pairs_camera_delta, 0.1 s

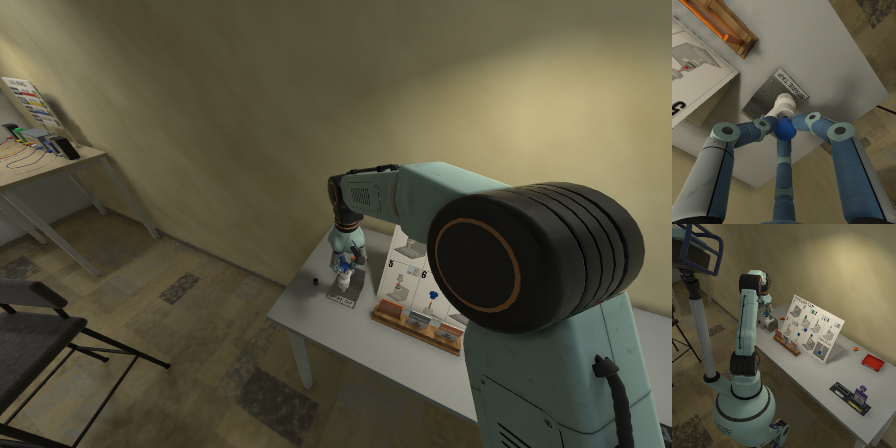R 27 118 653, 0 77 64, -98 -12 15, 19, tips 0 -16 146, 16 9 146, -15 9 146. Base. Camera 666, 0 -76 -65

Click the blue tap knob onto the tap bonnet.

position x=+0 y=+6 z=+5 grip=-3 thumb thumb_x=+0 thumb_y=+26 thumb_z=-16 index index_x=-33 index_y=-19 index_z=-25 middle middle_x=+32 middle_y=-19 middle_z=-26 | base forward=+0 left=+0 turn_left=+0.0
